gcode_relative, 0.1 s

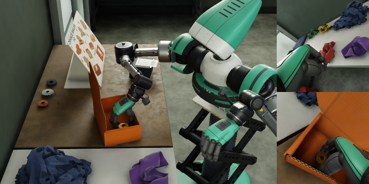R 497 -164 21, -6 3 -100, 91 -40 -7, 37, tips 16 20 124, 21 73 126, 4 72 125, -13 66 122, -27 69 109. L 516 301 205, 17 -3 -99, -97 17 -17, 0, tips 15 -44 123, 21 -54 126, 4 -50 125, -12 -51 122, -28 -53 109. Base. Camera 1242 797 1011, -54 -63 -56, -76 65 1

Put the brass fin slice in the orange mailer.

T1 G91 G1 X0.0 Y0.0 Z0.0 A0.0 B0.0 C0.0 S21.7
T1 M100 (thumb) -0.5 -1.7 0.5
T1 M100 (index) 0.3 1.0 0.2
T1 M100 (middle) -0.3 1.0 0.0
